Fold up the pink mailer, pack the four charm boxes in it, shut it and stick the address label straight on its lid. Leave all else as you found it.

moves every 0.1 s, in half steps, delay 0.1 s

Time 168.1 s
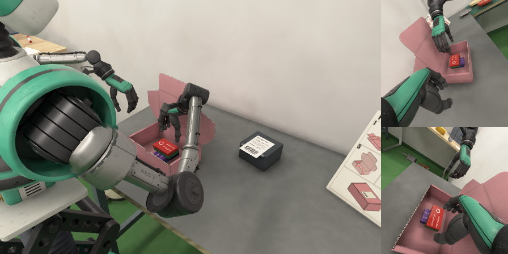C534 R484645456493600498437497578065t515507625i521586626m504588626r487589622l473594607e494622360 L435645497503599487403506523030t515476624i521431625m504431625r487430621l473428610e332591483

R584488420488536514500t500509500i500488500m500488500r500488500l499488501 L509492524480476496500
R581488425490536515500t500509500i500494500m500489500r500488500 L509492524480476496500
R576488432491536517500t500507500i500495500m500494500r500495500 L509492524480476496500
R568490447492534518500t500503500m500497500r500496500l500494499 L510494523480474496500
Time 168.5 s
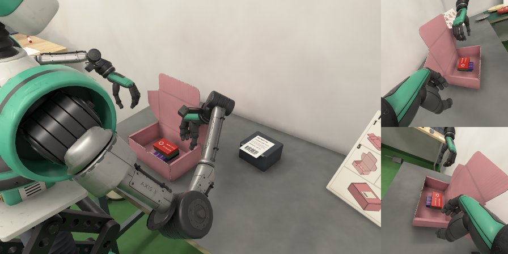C534 R502642438480598495462497592036t515521625i521572626m504571626r487572622l472578610e498620342 L437643502509596473401511503030t515476624i521431625m504431625r487430621l473428610e334593483

R558492465495534518500t500501499i500497499m500498499l500494499 L510494523480474496500
R547492483498534518500t500501500i500499500m500499500 L509494524480476496500
R540492496499534520500 L509492524480476496500
R535494503502534520500t500501500e489510500 L508492523480476496500
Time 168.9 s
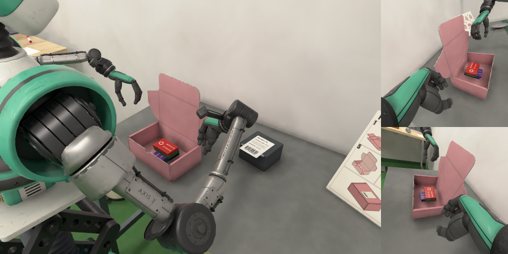C534 R513640431466594499485496599031t515523625i521569625m504569625r487570622l472572609e498620338 L439641506517591462402512484030t515476624i521431625m504431625r487430621l473428610e334594482

R532494505503534521500 L508492523480476496500
R531494507505534520500 L508494523482476498500
R529494508505534520500 L510494523480474496500
R528494507505534520500 L510492523480474496500
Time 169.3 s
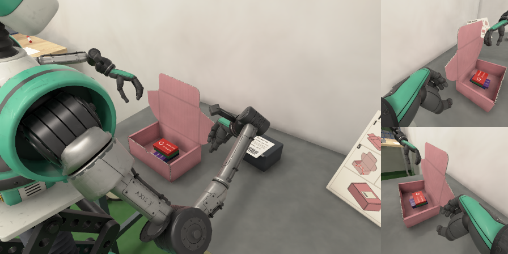C534 R519639433455589509507494600030t515524624i521569626m504569626r487570622l472572609e496622338 L441640510525585454406511468030t515476624i521431625m504431625r487430621l473428610e335594482

R531492507505534520500 L508492523480476496500
R531494507505534520500 L508494523480476496500
R528494507503534521500 L511494517480476496500
R527494508503534521500 L518494511480476496500
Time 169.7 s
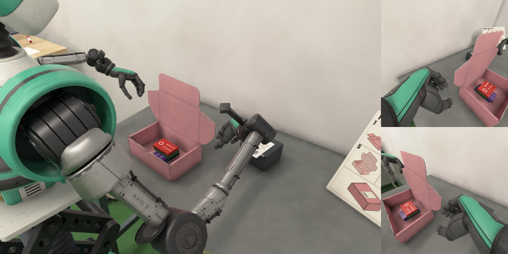C534 R524637435446581523531493595030t515524624i521569626m504569626r487570622l472572609e494623337 L444638514536577448413507451030t515476624i521431625m504431625r487430621l473428610e335595482

R525494509505534520500 L527494502482476498500
R513494520505534520500 L537494490485480498500
R496494534504532519500 L543494479487484498500
R471496548502522511500 L545496469493490498500
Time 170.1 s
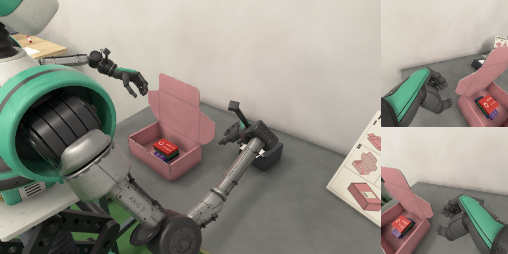C534 R529636439442570541556498583030t515524624i521569626m504569626r487570622l472572609e490626338 L450636514547569445423501436030t515476624i521431625m504431625r487430621l473428610e337597483

R451498556503512506500 L542498463496494498500e514500506
R448498553 L540500463
R457500539 L532500470
R477500522500500500500 L519500482
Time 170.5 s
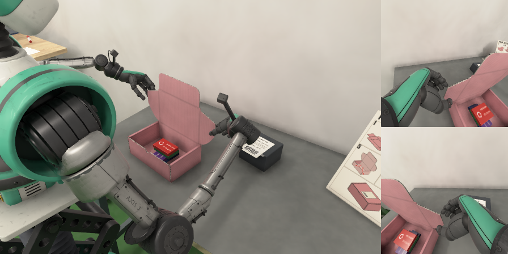C534 R520635449442567546562500578030t515524624i521569626m504569626r487570622l472572609e486629342 L459636507550567444425500433030t515476624i521431625m504431625r487430621l473428610e340597484

hold
hold
hold
Rt500503500i500496500m500497500r500496500l500497500 Lt500497500i500503500m500503500r500503500l500502500
Rt500505500i500494500m500494500r500494500l500495500 Lt500495500i500505500m500505500r500505500l500504500
